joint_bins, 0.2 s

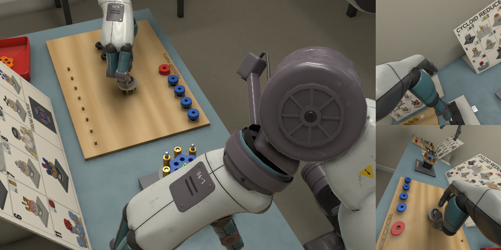R joints 139 76 -107 117 112 -47 -33, 640 -281 854, 3 8 -100, 44 89 8, 6, tips 24 39 133, 27 77 135, 9 55 92. L joints 112 56 -47 115 65 -98 47, 734 276 1047, 0 0 -100, -100 0 0, 119, tips 22 14 152, 30 -130 154, 6 -130 154. Torso joints 279. Camera 824 529 1538, -27 -65 -72, -93 37 1

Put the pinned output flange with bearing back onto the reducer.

125 127 128 127 130 129 121 14 128 128 128 128 128 128 128 128 128 128 128 128 128 128 128 128 255 128 128 128 128 128 128 128 128 128 128
